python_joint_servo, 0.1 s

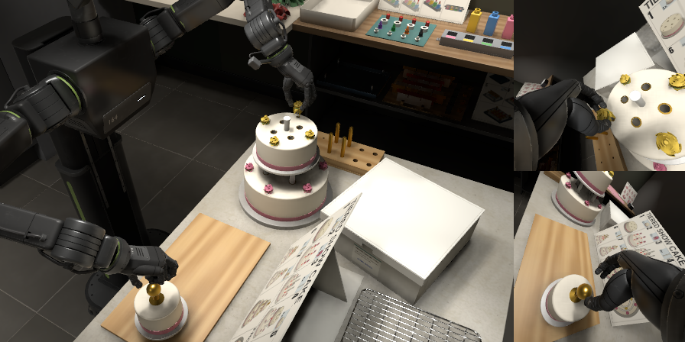R joints 119 77 -123 92 123 -58 -48, 501 -383 1058, 0 0 -100, 61 79 0, 44, tips 13 11 104, 20 67 105, 5 68 105, -8 34 56, -18 32 50. L joints 128 40 -117 104 82 -68 72, 563 155 1171, 0 -1 -100, -99 -12 0, 19, tips 12 -23 104, 20 -53 105, 5 -55 105, -9 -35 47, -18 -35 43. Torso joints 768. Base. Camera 949 -733 1811, -37 64 -67, 88 48 -2
right.servo_j([2.073, 1.341, -2.147, 1.606, 2.143, -1.009, -0.845])
right.gripper.move(0.044)
right.move_thumb(0.013, 0.011, 0.104)
right.move_index(0.020, 0.067, 0.105)
right.move_middle(0.005, 0.068, 0.105)
right.move_ring(-0.008, 0.034, 0.056)
right.move_little(-0.018, 0.032, 0.050)
left.servo_j([2.227, 0.690, -2.037, 1.822, 1.426, -1.183, 1.264])
left.gripper.move(0.019)
left.move_thumb(0.012, -0.023, 0.104)
left.move_index(0.020, -0.053, 0.105)
left.move_middle(0.005, -0.055, 0.105)
left.move_ring(-0.009, -0.035, 0.047)
left.move_little(-0.018, -0.035, 0.043)
torso.move(0.768)
base.move(0.000, 0.000, 0.000)

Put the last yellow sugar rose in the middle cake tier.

left.servo_j([2.219, 0.691, -2.040, 1.819, 1.419, -1.176, 1.265])
left.gripper.move(0.004)
left.move_thumb(0.015, -0.041, 0.099)
left.move_index(0.019, -0.044, 0.102)
left.move_middle(0.005, -0.048, 0.102)
left.move_ring(-0.009, -0.036, 0.047)
